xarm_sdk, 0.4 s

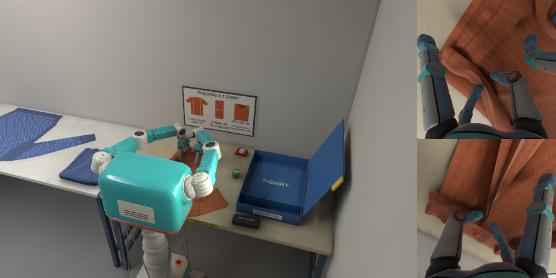R 634 -65 33, 19 4 -98, 0 100 5, 22, tips 0 -18 123, 95 0 109, 0 18 123, -95 0 110. L 632 47 35, 19 -5 -98, -2 -100 5, 22, tips 0 19 123, 95 0 110, 0 -17 123, -94 0 110. Base. Camera -1082 -687 1456, 78 25 -58, 31 -95 -1
right.set_servo_cartesian([634.4, -64.9, 33.2, 177.3, 11.0, 179.6])
right.set_gripper_position(147)
right.move_thumb(0.0, -17.6, 123.0)
right.move_index(95.3, 0.0, 109.5)
right.move_middle(0.0, 17.6, 122.9)
right.move_ring(-94.6, 0.0, 109.6)
left.set_servo_cartesian([631.5, 47.1, 35.4, 177.0, -10.9, -0.3])
left.set_gripper_position(151)
left.move_thumb(0.0, 18.5, 123.2)
left.move_index(95.1, 0.0, 109.6)
left.move_middle(0.0, -17.3, 123.0)
left.move_ring(-94.5, 0.0, 109.9)
base.move(0.0, 0.0, 0.0)

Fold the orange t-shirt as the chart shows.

right.set_servo_cartesian([635.2, -59.4, 32.5, 176.1, 10.9, 179.3])
right.set_gripper_position(135)
right.move_thumb(0.0, -17.0, 123.0)
right.move_index(96.4, 0.0, 108.3)
right.move_middle(0.0, 17.2, 123.1)
right.move_ring(-95.3, 0.0, 108.8)
left.set_servo_cartesian([631.4, 40.8, 35.0, 175.6, -10.8, 0.0])
left.set_gripper_position(133)
left.move_thumb(0.0, 16.5, 123.1)
left.move_index(96.2, 0.0, 108.9)
left.move_middle(0.0, -17.1, 123.0)
left.move_ring(-96.1, 0.0, 108.9)
